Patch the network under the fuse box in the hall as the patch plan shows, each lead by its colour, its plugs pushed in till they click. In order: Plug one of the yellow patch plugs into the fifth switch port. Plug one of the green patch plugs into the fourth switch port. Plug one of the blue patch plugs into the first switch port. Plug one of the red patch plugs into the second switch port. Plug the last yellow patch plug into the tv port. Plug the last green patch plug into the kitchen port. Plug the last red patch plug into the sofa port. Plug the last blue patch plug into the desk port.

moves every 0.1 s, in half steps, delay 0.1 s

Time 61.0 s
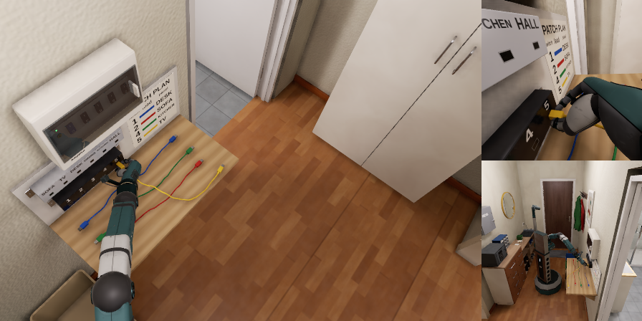C560 R422812413437561547561502579006t513532624i519562626m507545562e452738289

R501496496t501491500i497509499m500498507
R521470481500502500500m500498508
R541446460500506500500i497501500m500500506
R541450435502504502500m500501505
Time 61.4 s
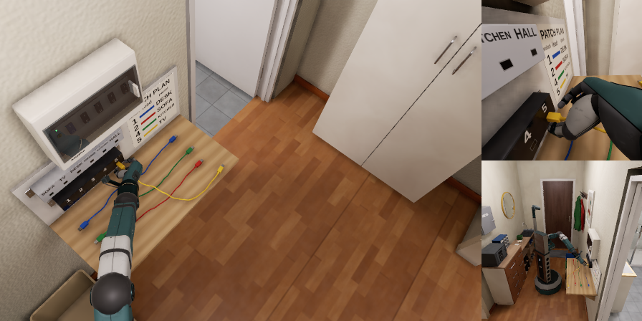C560 R425808410437561548562502578020t515522624i517571625m507543570e452735287

R533470419502504502500
R525486409502502502500
R517494411502502502500
R508500444
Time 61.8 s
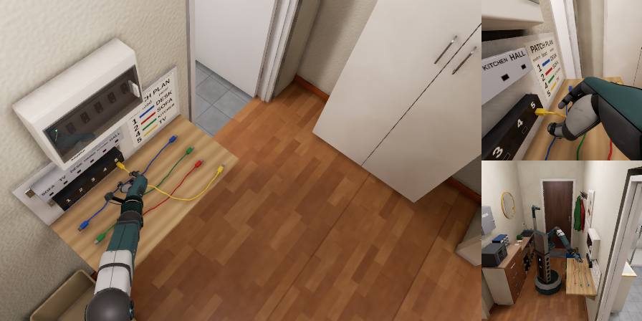C560 R432802392438559552564500577021t515522624i515571626m507544574e456719276

R499502482
hold
hold
R500500498
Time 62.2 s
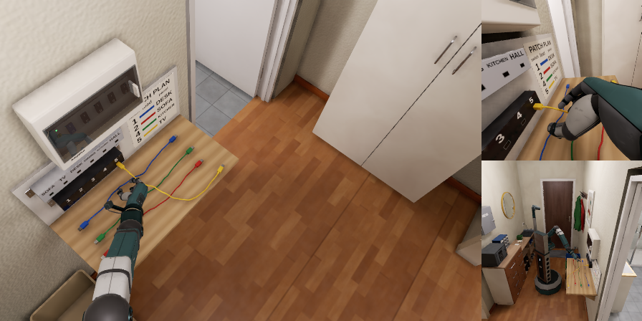C560 R433802388438559552564501577021t515522624i515571626m507544574e456715272

hold
B499500501
B496500504
B491500509
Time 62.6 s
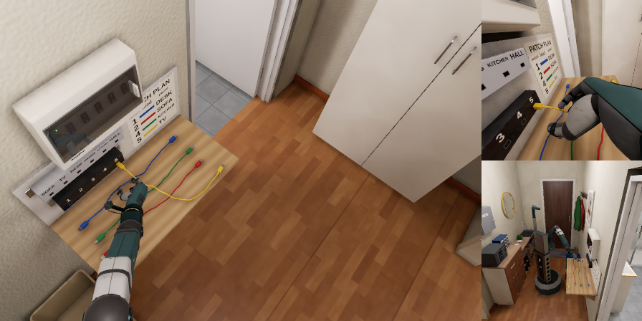C560 R433802388438559552564501577021t515522624i515571626m507544574e457715272

B485500513
B480500517
B476500522
R498500498 B472499526
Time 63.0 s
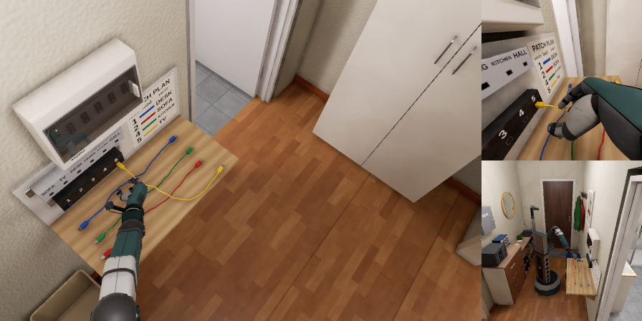C560 R432802387436559549561501579021t515522624i515571626m507544574e460715273

B467499530
B463499533
R502500502502500500500 B459499537
B454498542
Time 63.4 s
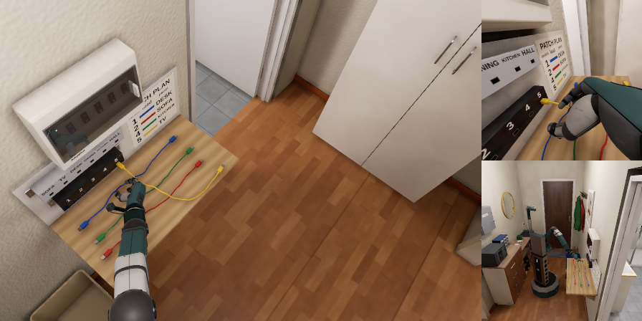C560 R430802386432559543554501584021t515522624i515571626m507544574e469715275

R500500500 B450498545
B447498547
R500500500 B444497550
B441497554
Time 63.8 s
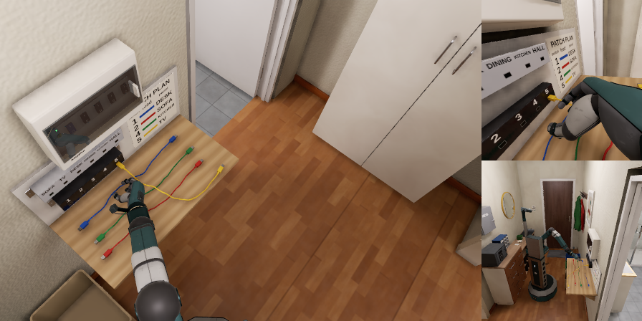C560 R428802385426559532540500592021t515522624i515571626m507544574e482715280

B438497556
B436496558
B434496561
B432496560
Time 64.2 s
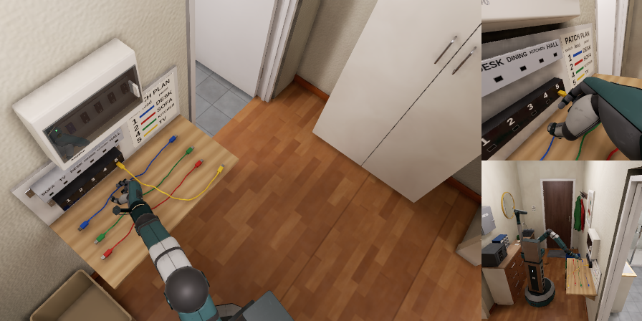C560 R425802382421559518522500597021t515522624i515571626m507544574e497715288

B429496563
R500500500 B429495565
B428495566
B426495565
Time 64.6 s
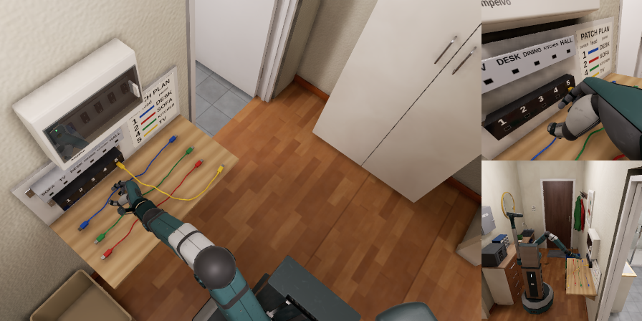C560 R422802378419559502502500600021t515522624i515571626m507544574e511715301

B426495564
B426495566
B428495565
B428495565
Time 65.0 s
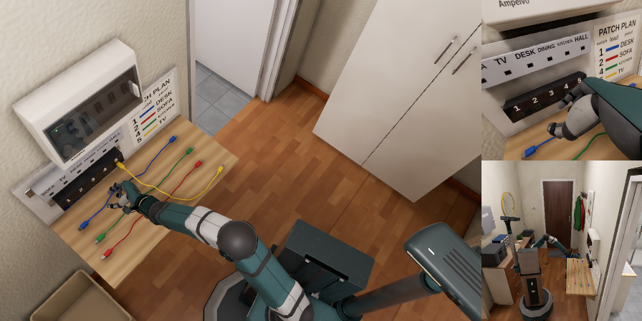C560 R421802375420559485482500598021t515522624i515571626m507544574e524715317

B429495563
B429495563
B432496561
B434496558
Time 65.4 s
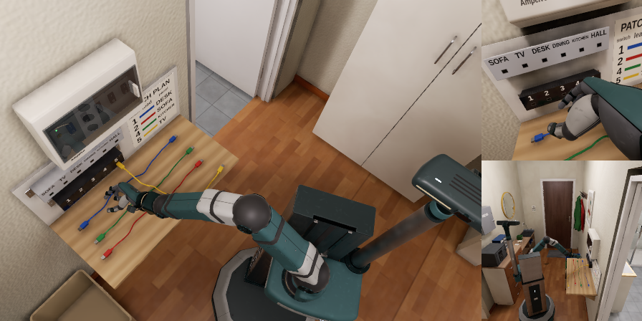C560 R420802371424559471465500593021t515522624i515571626m507544574e533715335

B436496557
B438496555
B441497551
B444497548
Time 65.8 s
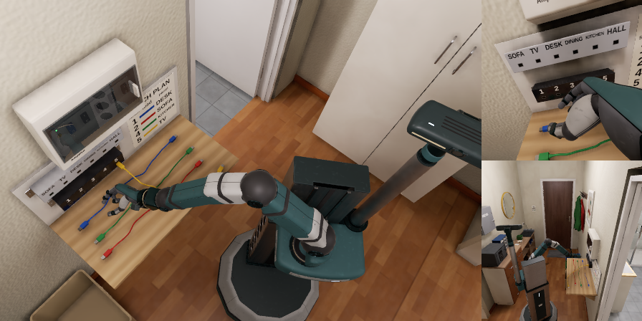C560 R420802367432558456446500584021t515522624i515571626m507544574e538715353

B448497546
R500500500 B452497542
B455498537
B459498533
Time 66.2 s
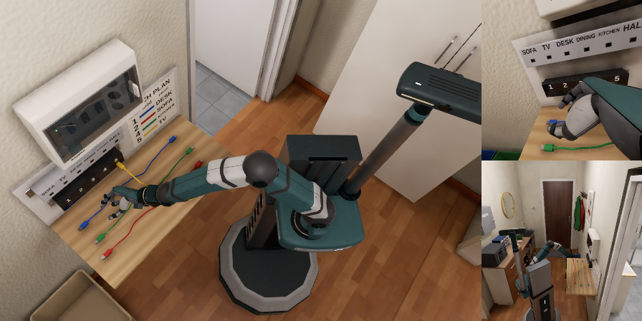C560 R421802364439559447434500575021t515522624i515571626m507544574e539715368

R500500500 B463499530
B468499525
B472499522
R500500500 B476499518
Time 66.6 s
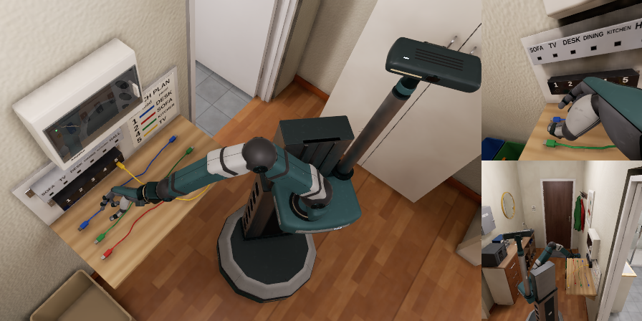C560 R421802363444559441427500569021t515522624i515571626m507544574e538715379

R498500502 B481500513
B486500509
B491500507
B496500505
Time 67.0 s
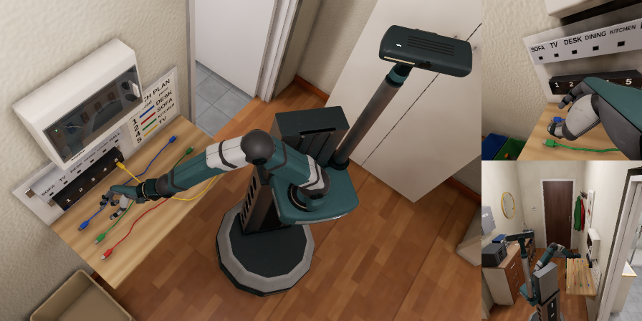C560 R421802364447559439425500566021t515522624i515571626m507544574e537715385

hold
R502500498
hold
hold
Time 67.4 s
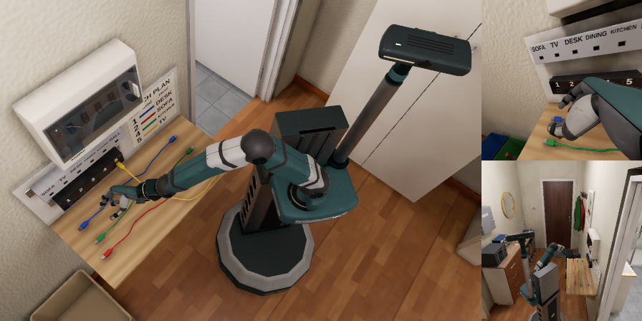C560 R421802364447559439424500565021t515522624i515571626m507544574e537715385

hold
hold
hold
hold
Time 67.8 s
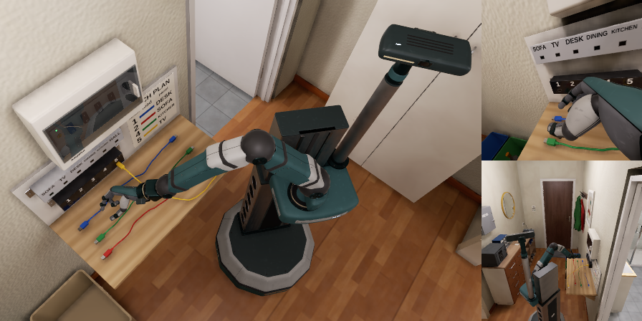C560 R421802363447559439424500565021t515522624i515571626m507544574e537715385

R503542495
R509584493500498500500
R509596491
R509588493
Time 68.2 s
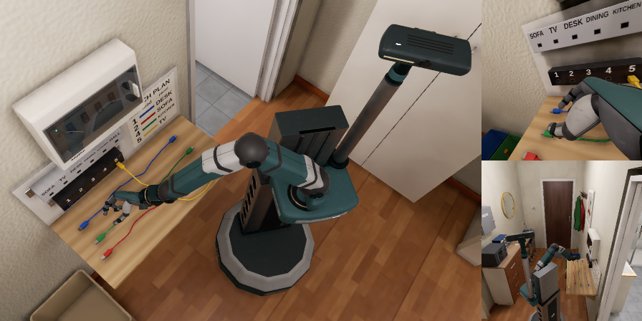C560 R422811362448559438424500565021t515522624i515571626m507544574e533719384

R507576495
R505564495500498500500
R504536497
R502510500500500500500
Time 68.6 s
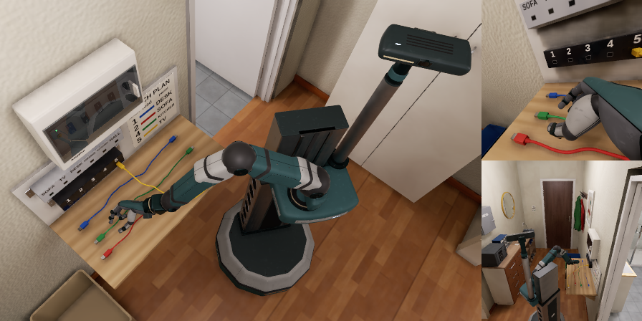C560 R424828361448559438423500564021t515522624i515571626m507544574e526729383

hold
hold
R472510488500498500500
R448520477
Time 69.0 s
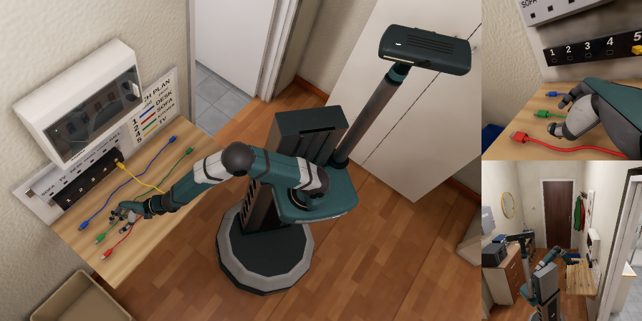C560 R423830360448559438423500564021t515522624i515571626m507544574e525730383

R446526473500498500500
R456524478500498500500t501504501i500494500
R471524482500498500500
R482526484t500504500i500494499
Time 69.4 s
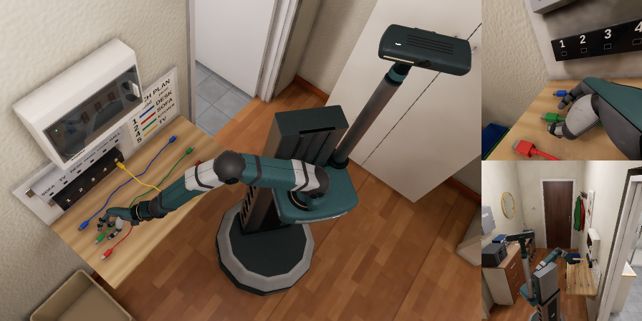C560 R413835355450559437422500562020t515522624i515570626m507544574e520739380

R491518491t500505500i500494500
R496504499500500502500t500505500i500495500
Rt499505500i500495500
Rt499505500i500494500
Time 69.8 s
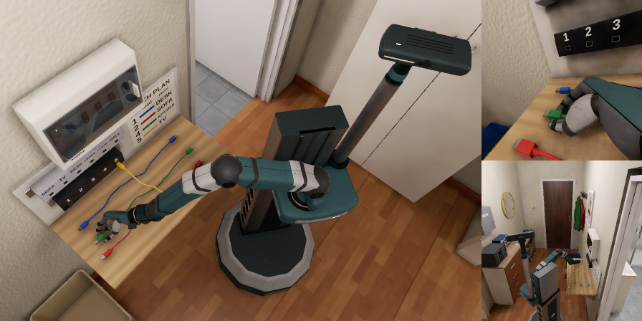C560 R411838353450559436421500562009t516529625i516562626m507544574e518744379

Rt499505500i501494500
Rt499501500i500498500
Rt500505498i501495498
Rt500509497i502491497m500500497
Rt500506498i501495498
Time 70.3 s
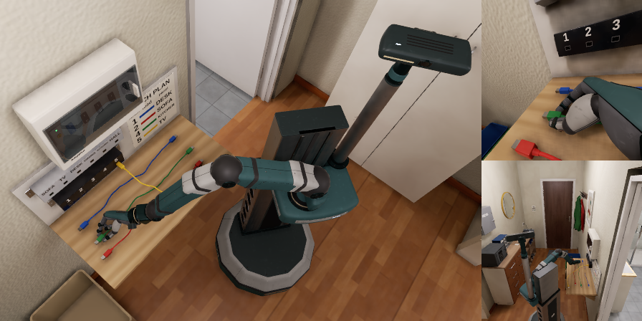C560 R410838353450558436421500562006t516531625i516559626m507544574e518744379

Rm500500497
Rm500500497
Rm500500497
R500494500t500507498i501493498m500500497
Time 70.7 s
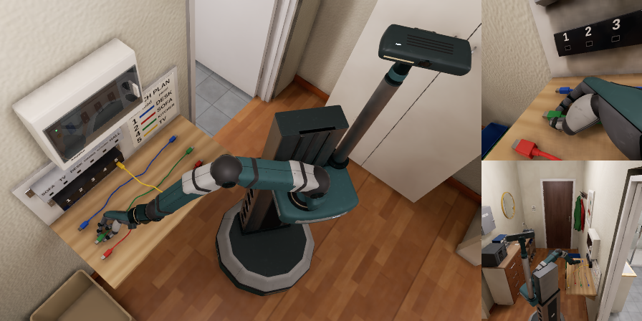C560 R411838353450559436421500562005t516531624i516558626m507544569e518744379

R500460500t500511497i502489496m500500497
R502422502t501513496i502487495m500500497
R505406505502500498500m500500497
R508408511t501513496m500500497
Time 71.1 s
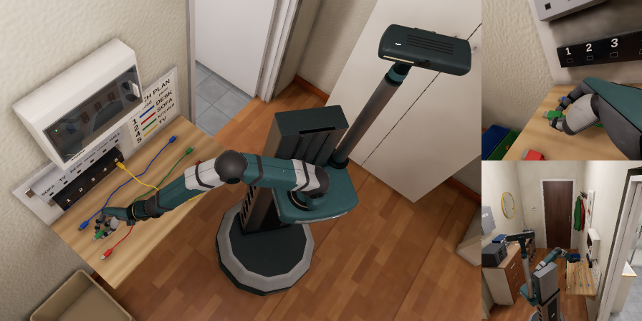C560 R411830353450558436421500562004t516532624i516558625m507544566e521738380

R518416524505500495500i502488496m500501498
R527428534507502495500
R520456523t501515496i502486495
R507486505502500498500t502517495i503483494m500500499
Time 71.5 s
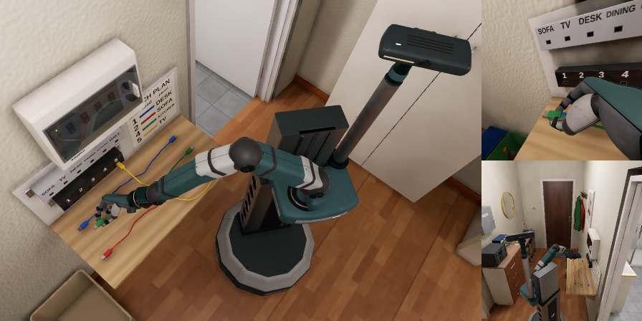C560 R415810360451562439422500563004t516532624i516558625m507545563e530724383

Rt501515495i502485494
Rt501512496i502487495
hold
R500500500t501513496i502488496
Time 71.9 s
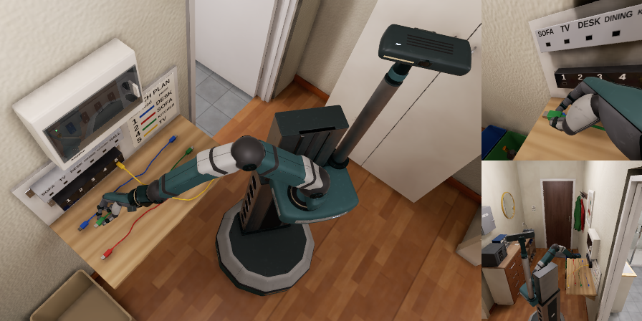C560 R415810359451563439422500563004t516532624i516557625m507545563e531722383

hold
B501500499
B504500496
R500500500 B509500493
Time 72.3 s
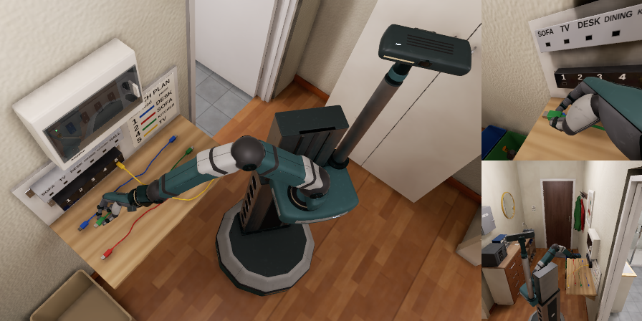C560 R415810360451563439422500563004t516532624i516558625m507545563e531722383

B514500489
B518500486
B522500482
B526500479
